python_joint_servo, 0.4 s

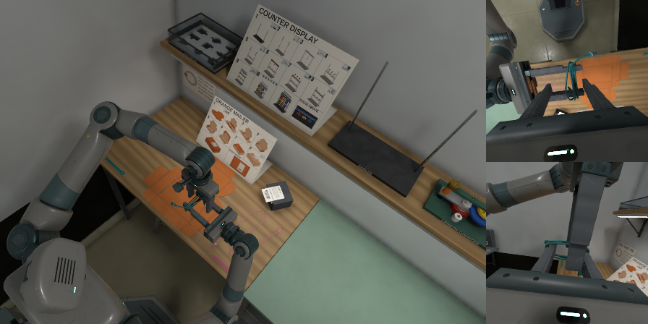R joints 33 11 -9 120 95 -77 152, 519 13 1244, 1 100 0, 100 -1 0, 53. L joints 116 14 -91 97 115 -92 83, 528 -16 1255, 0 0 -100, 0 100 0, 79. Torso joints 791. Base. Camera 137 -395 2308, 49 29 -82, 64 -76 11
right.servo_j([0.581, 0.195, -0.149, 2.097, 1.660, -1.339, 2.646])
right.gripper.move(0.053)
left.servo_j([2.018, 0.246, -1.587, 1.690, 2.008, -1.614, 1.448])
left.gripper.move(0.079)
torso.move(0.791)
base.move(0.000, 0.000, 0.000)

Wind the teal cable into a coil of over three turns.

right.servo_j([0.582, 0.195, -0.149, 2.094, 1.660, -1.339, 2.644])
right.gripper.move(0.054)
left.servo_j([2.013, 0.260, -1.587, 1.702, 2.006, -1.613, 1.446])
left.gripper.move(0.028)
